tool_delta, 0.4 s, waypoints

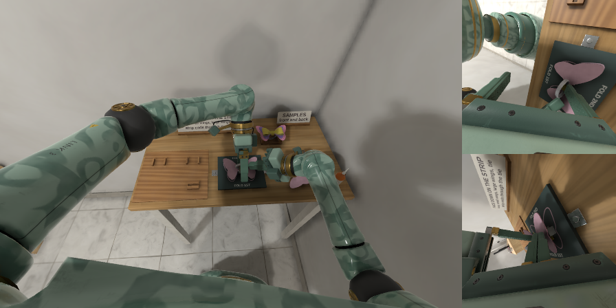R 77 518 337, -74 57 37, 50 82 -26, 0. L 36 480 299, 4 82 -57, -4 57 82, 110. Base. Head 7 53. Camera 559, 0 80 60, 100 0 0

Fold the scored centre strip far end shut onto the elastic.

R500501500500500500505 L499499503503500500499 E499500
